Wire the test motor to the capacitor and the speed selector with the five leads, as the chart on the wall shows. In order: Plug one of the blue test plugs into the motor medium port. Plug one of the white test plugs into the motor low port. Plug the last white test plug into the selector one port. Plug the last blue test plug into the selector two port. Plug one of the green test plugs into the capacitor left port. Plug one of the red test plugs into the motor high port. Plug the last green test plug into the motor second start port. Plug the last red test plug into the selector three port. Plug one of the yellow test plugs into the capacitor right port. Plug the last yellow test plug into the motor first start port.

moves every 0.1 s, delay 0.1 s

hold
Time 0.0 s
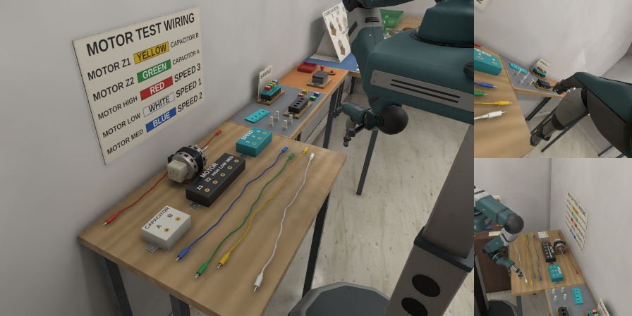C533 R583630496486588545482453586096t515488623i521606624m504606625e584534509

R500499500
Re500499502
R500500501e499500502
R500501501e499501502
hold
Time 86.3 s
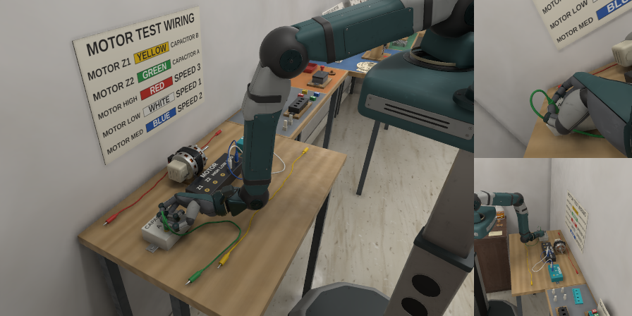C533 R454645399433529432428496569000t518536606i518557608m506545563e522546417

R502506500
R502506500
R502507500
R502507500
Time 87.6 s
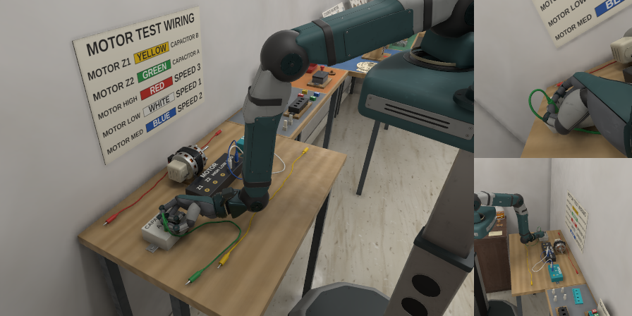C533 R454646399433530432428497569001t519535606i518558608m506545563e522547417

R500501500t499495500i499506499m500499503
Rt498494500i499506499m500499506
Rt499497500i500503500
Rt499500500m500500506
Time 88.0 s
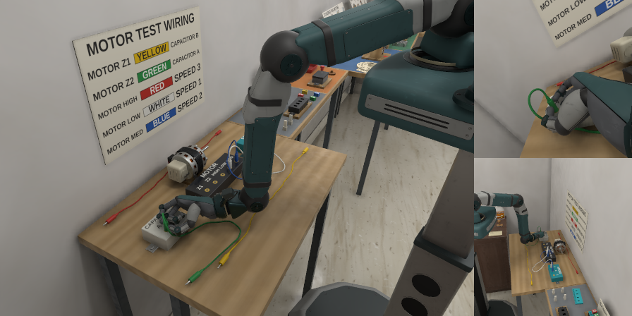C533 R454647399433530432428497569010t518529606i518564607m506544567e522548418

R501499501t500501500m500500506
R505493505500501500500
R509486509m500500503
R511475510500502500500
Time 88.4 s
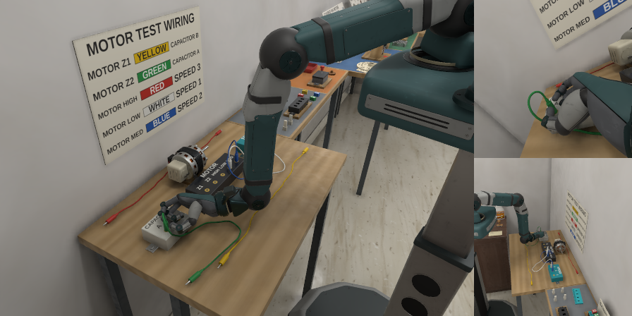C533 R456644401432530433429497570009t518530606i518564608m506544573e521544418

R510465509m500500501
R506454506500501500500
R503450503
R501466501
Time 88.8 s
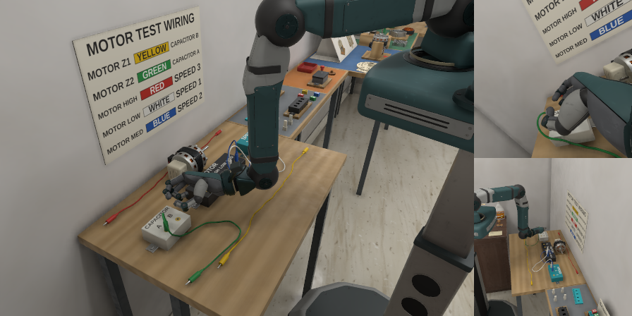C533 R459626405431530434430497571008t518531606i518564608m506544574e519526420

hold
hold
hold
hold
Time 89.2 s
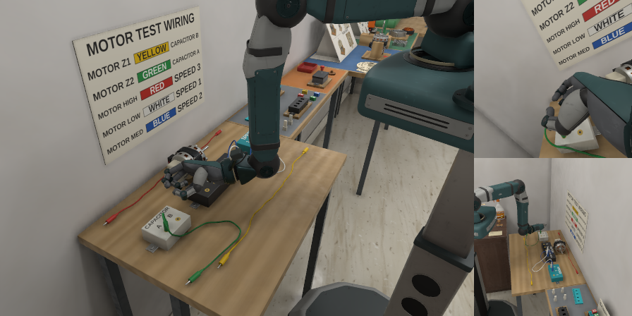C533 R459623404431530434430497571008t518531606i518564608m506544574e519523420

hold
hold
R500500499
hold
hold
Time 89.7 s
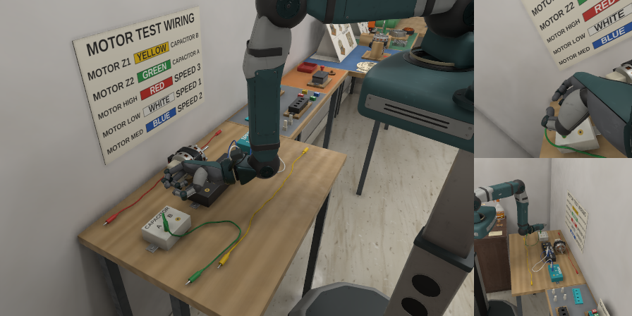C533 R459623404431530434430497571008t518531606i518564608m506544574e519523420

hold
Rt503501501i499502501m500500501
Rt524513502i498519509m499502517
Rt542531495i500550507m497527545
Rt544547482i503566494m496579545
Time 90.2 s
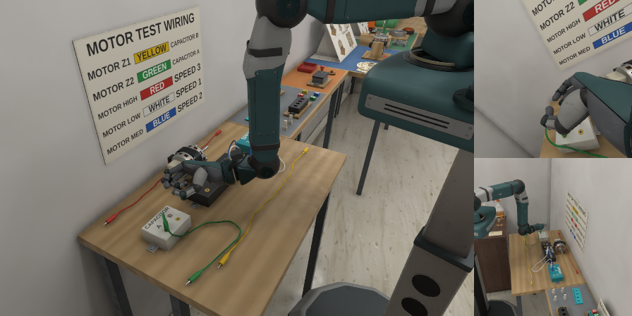C533 R459623404431530434430497571008t531536609i516574614m506543583e519523420

Rt524555470i509555485m499600517
Rt500548470i508529485m501585484
Rt488532478i507511491m502542476
Rt490513491i504503497m501512488
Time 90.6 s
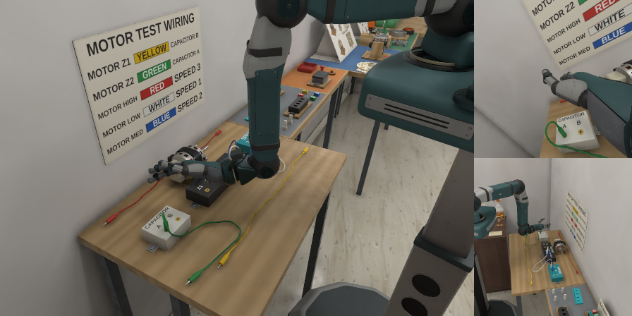C533 R459623404431530434430497571031t566596578i524637603m504646610e519523420

Rt496497505i503494505m500479513
Rt493488514i502483514m500420518
Rt486482518i502477517m501393481
Rt477480516m501416444
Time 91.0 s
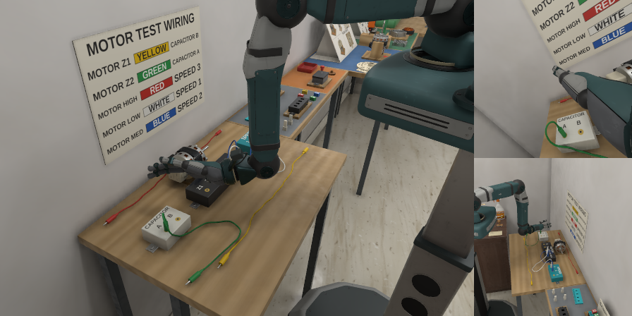C533 R459623404431530434430497571005t555596584i528629610m504602626e519523420

Rt480486509m501462446
Rt488492503i500492504
Rt495498500i500494503m500500493
Rt500498500m500501495
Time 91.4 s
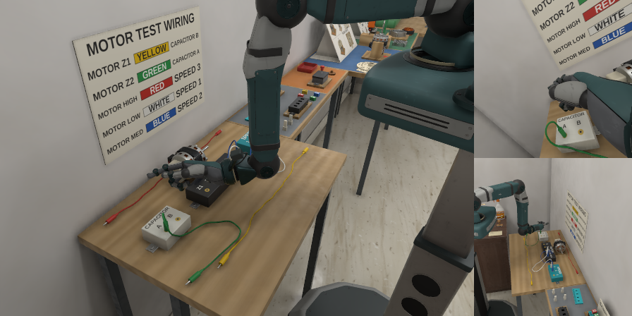C533 R459623404431530434430497571000t533579595i529613620m505539569e519523420

R491500505505500496500t500499500
R475500513513500489500
R463502519519498483500
R460505522520497480500
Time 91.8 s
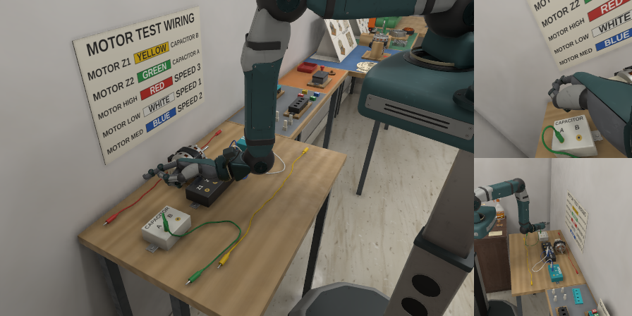C533 R452624408435545438429495570000t533578595i529610622m505540564e520516423

R463510521520495479500
R468517519519492479500
R474525517517491480500
R480529514515490481500
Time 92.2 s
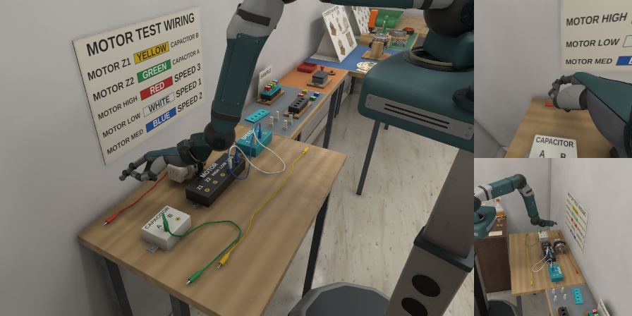C533 R437631415459577451422498562000t533578595i529610622m505540564e520515427

R485528511512490484500
R490524509509492487500
R494516506506495492500
hold
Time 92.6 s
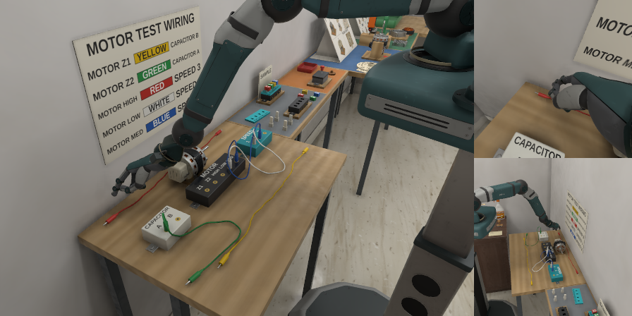C533 R432643419483590461415506552000t533578595i529610622m505540564e519524428

R500501502
R500499501500500500500
R500500501
hold
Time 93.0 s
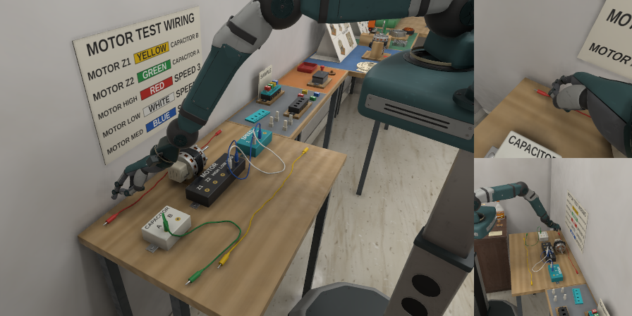C533 R432644420485591462414507551000t533578595i529610622m505540564e519525428

R501500500
R500500499
R495505498
R490510496500499500500
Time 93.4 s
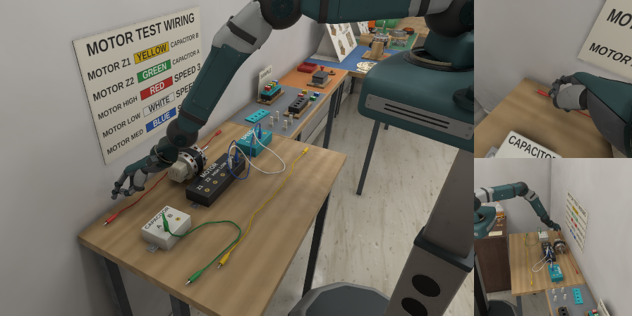C533 R431645419485591462414507551000t533578595i529610622m505540564e519526428

R488513495
R489514496
R493516498
R497517499
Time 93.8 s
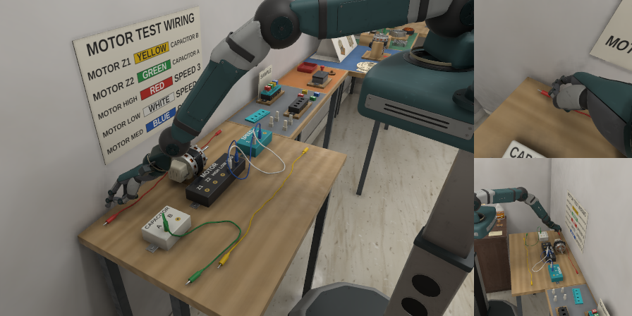C533 R427651418485591461414507550000t533578595i529610622m505540564e519536427

R501516498
R505513497500499500500
R510507494
R514502492500499500500
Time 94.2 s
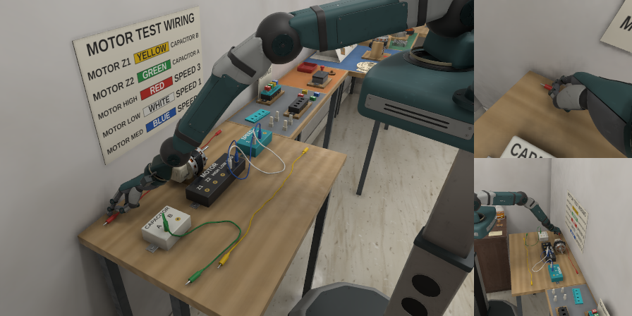C533 R429656416486591461413507549000t533578595i529610621m505540564e520541426

R516500491500498500500
R515500491
R509500494500499500500
R504500498
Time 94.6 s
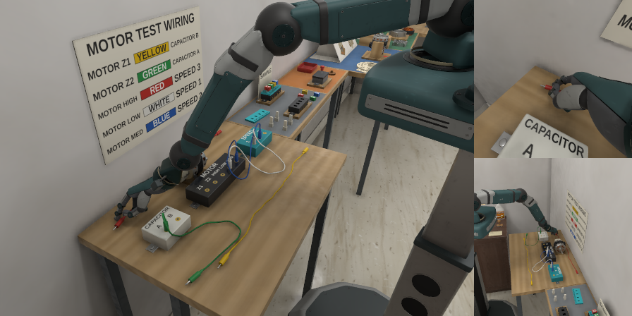C533 R434657413486591461412507547000t533578595i529610621m505540564e520536425

hold
hold
hold
R498481501
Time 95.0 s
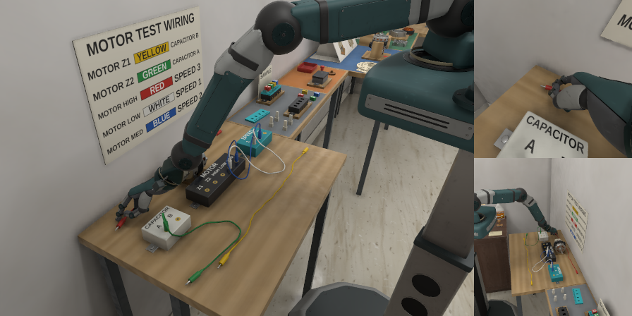C533 R435657413487591461412507547000t533578595i529610622m505540564e520536425

R496461501
R497452501
R500453501
R500453500
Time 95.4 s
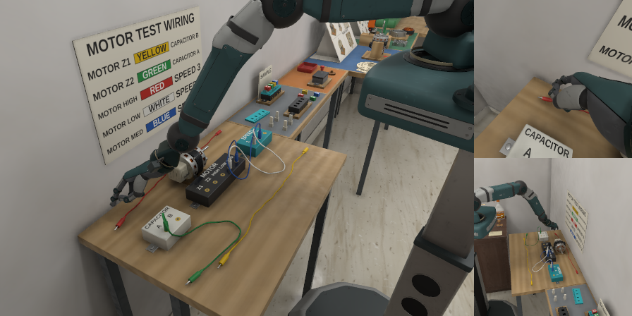C533 R434638413486591461412507547000t533578595i529610622m505540564e519518425

R500457499
R500473499
hold
hold
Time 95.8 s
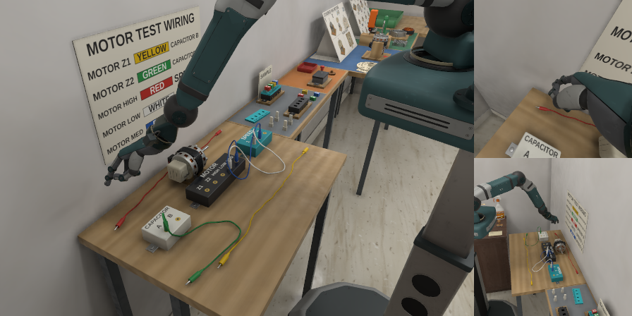C533 R434626413486591461412507547000t533578595i529610622m505540564e521508425

R500500500
hold
Rt500493507i498499500
Rt497473523i493498502m500501503
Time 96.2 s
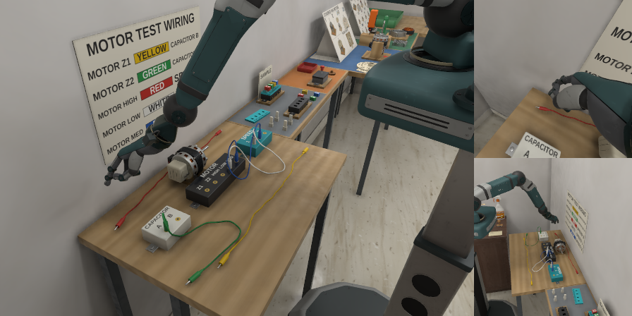C533 R434626413486591461412507547000t533577596i528610622m505540564e521508425

Rt490438532i491497502m501502507
Rt486428524i492496502m501501507
Rt486437508i493496501m501501506
Rt490460496i495499500m500502504
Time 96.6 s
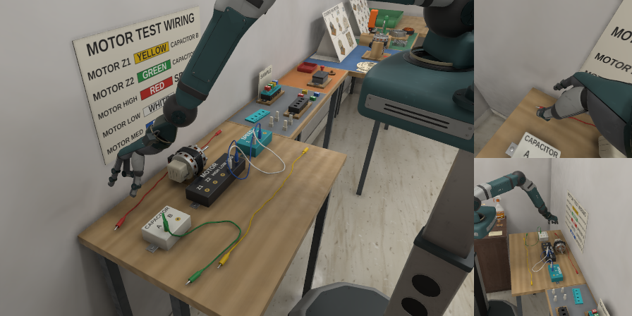C533 R434626413486591461412507547050t520508628i518605624m506542571e521508425

Rm500502503
hold
hold
hold
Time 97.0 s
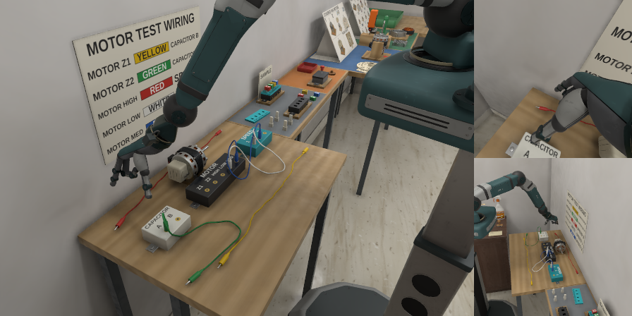C533 R434627413487591461412507547071t515488623i515606624m506544574e521508425

Rt500499500
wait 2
R494518507500501502500t500515502i500491502
R488536514500502503500t500512502i500489502
R487541516500503504500t500513501i500487501
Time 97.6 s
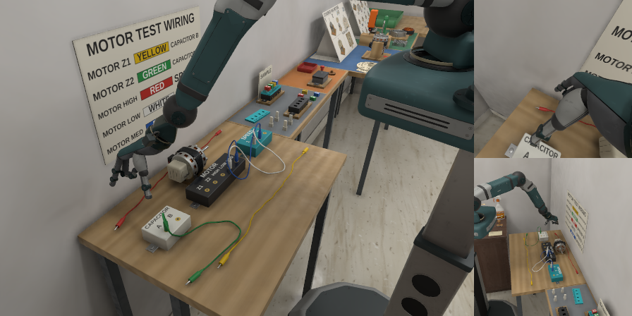C533 R432632415485591462412506548063t515494625i515601625m506544574e520516426

R488536514500502504500t500508496i500489494
R491530513500502503500t500509491i500490490
R492526512500502503500t500511485i500488483
R492522510t501510485i501489487
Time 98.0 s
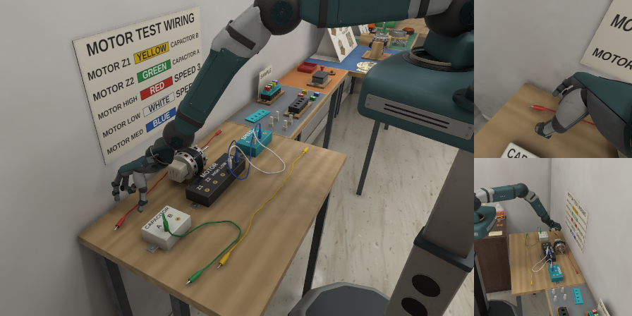C533 R427646420480590462414502551041t516508620i515584618m506544574e519533429

R494518508500501502500t501511489i501490492
R497509505t501512495i501490498
R500503502i502488500
Rt501510500i501495500
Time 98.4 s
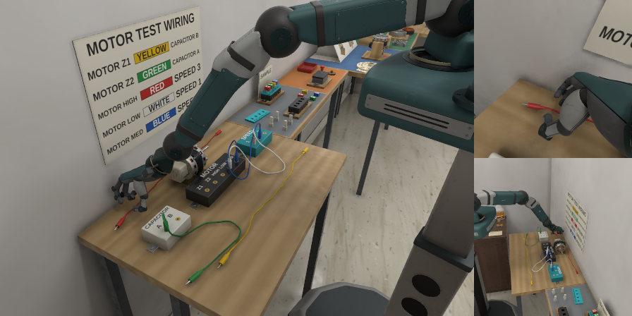C533 R425652423478590462414500552021t517521607i517571608m506544574e520539430

Rt501507500i501495500
hold
Rt500497499i501493498m500500499
Rt500499500i500499500m499500500
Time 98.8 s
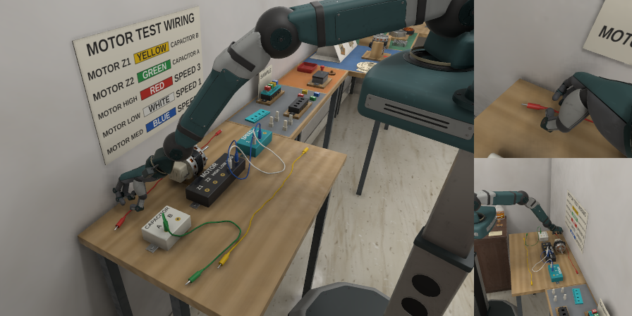C533 R425652423477590462414500552009t518530607i518565608m506544574e520539430

Rt500499499i500498499m499500500
Rt500507497i500495497m500500498
Rt500502500i499501500m501500500
hold
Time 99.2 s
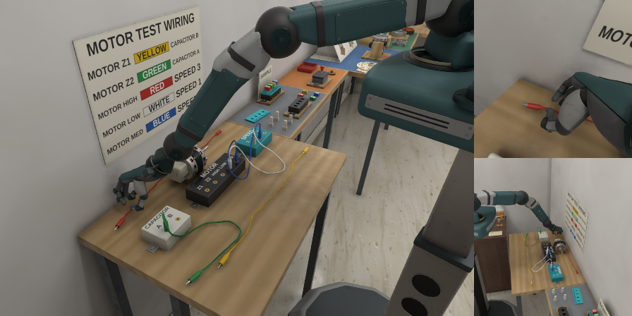C533 R425652423477590462414500552006t518531605i518560606m506543573e520539430

Ri499504502m500500502
R499501499
R494506491500498500500
R490512483500497500500
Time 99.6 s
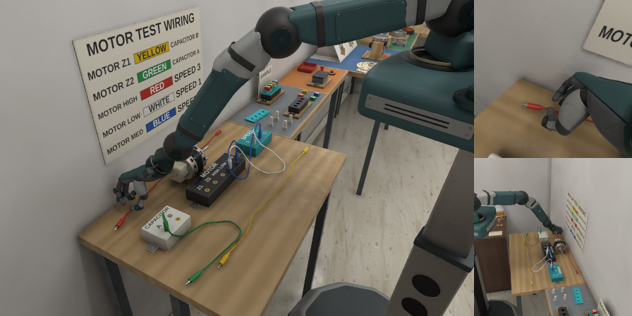C533 R424653422477590462414500552008t518530607i518564608m506543574e520542429

R490515483500497501500
R493515488500498501500
R497512495
R499509498
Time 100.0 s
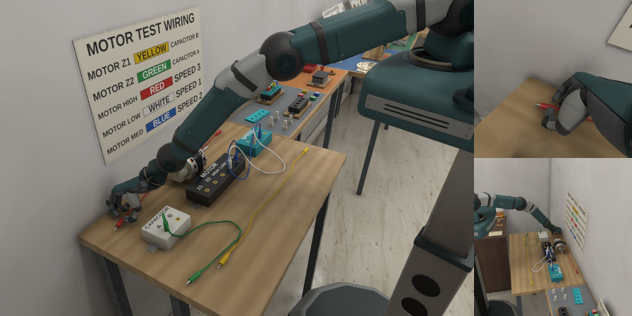C533 R421659416479590462412500548008t518530607i518564608m506543574e524554427

R500506500
R501503500
hold
hold
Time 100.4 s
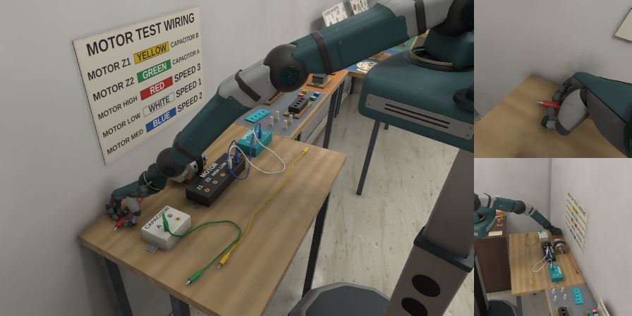C533 R420661416478590462412500548008t518530606i518564608m506543574e524556427

Rt500505500i501495500
hold
R500502500
Ri500495500
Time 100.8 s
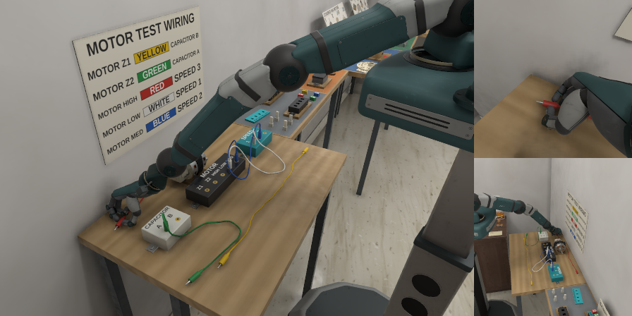C533 R421661416478590462412500548004t518533606i518561608m506543574e524556427

Rt499497500i499500500
Rt499499499i500498499m500500499
Rt500503498i501496498m500500497
Rt500505497i501495497
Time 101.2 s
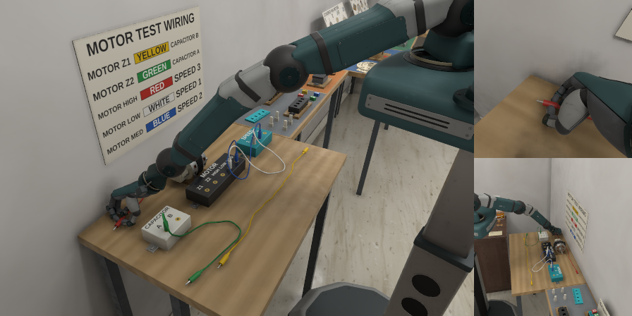C533 R420661416478590462412499548003t518533605i518558607m506543574e525557427

Rm500500497
Rt500506498i501494498m500500497
Rt500504500i500497500m500500497
Rt500504499i501496499m500500497
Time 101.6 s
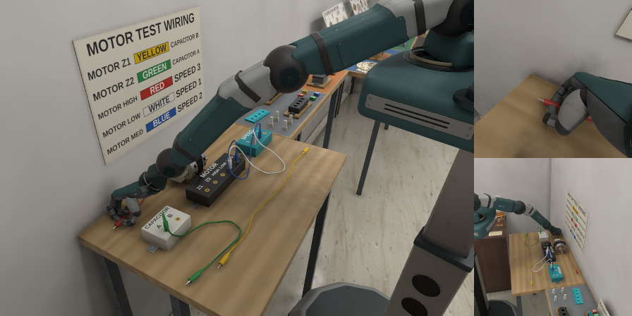C533 R420661416478590462412500548000t518535605i519557606m506544570e525557427

Rt500505498i501496498m500500497
R501497500t501509496i502492496m500500497
R502490500t501511495i502490495m500500497
R500481499503497501500m500500497
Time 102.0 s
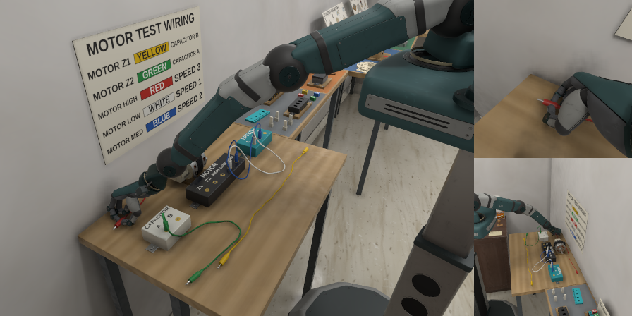C533 R421661416479590462412500548000t518535606i519557607m506544567e524556427

R500475499507492503500t500507497i500494498
R499475500513487505500t500505497i498495498m500501498
R497480501517483506500
R496486501520482507500
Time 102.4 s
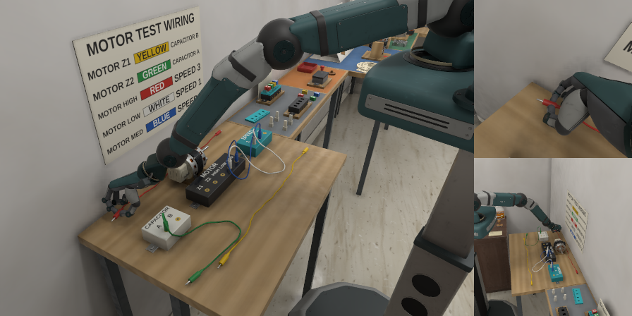C533 R420650416478593471407489535000t518535606i519556608m506544564e520541426

R496490501522481508500m500501499
R496491501522481508500
R496492500522482508500t501507497i501494497
R496492501523483508500t501506497i501495498
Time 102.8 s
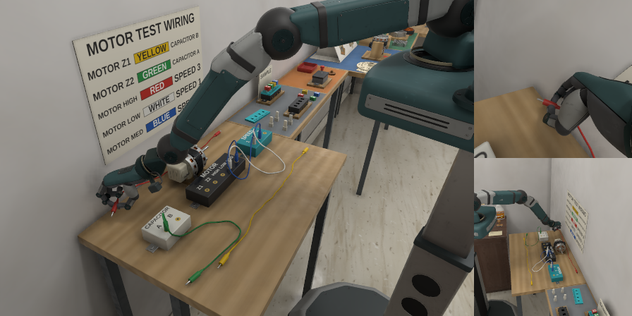C533 R418646418471596495404471502001t518535606i519556607m506545562e520538425

R496493502523484508500
R496493502524484509500
R496493502524485509500
R497492503525486508500t500508496i501493496
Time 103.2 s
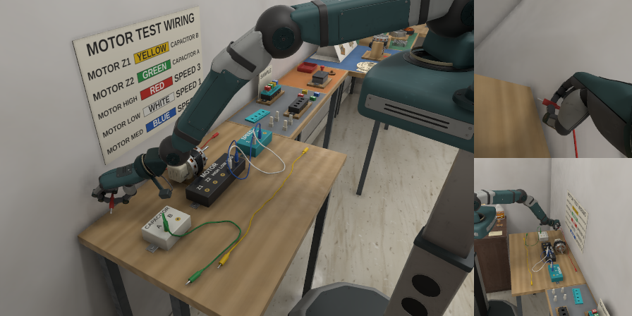C533 R416643419459590517411465472001t519535606i519556608m506545562e520538425

R497492504525487508500t500506497i501495497
R496491506526488509500
R496491508526489509500
R496489510527490509500
